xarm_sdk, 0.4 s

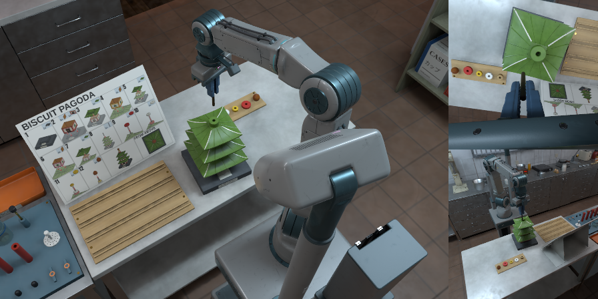R 484 22 315, 1 0 -100, -26 96 -1, 8. Base. Camera -240 425 1195, 49 -30 -82, -53 -85 -1
arm.set_servo_cartesian([483.6, 21.7, 314.7, -179.7, 0.3, -164.7])
arm.set_gripper_position(59)
base.move(0.0, 0.0, 0.0)

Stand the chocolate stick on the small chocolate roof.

arm.set_servo_cartesian([446.2, 43.6, 308.2, -179.9, -0.1, -164.7])
arm.set_gripper_position(65)
base.move(0.0, -0.1, 0.0)
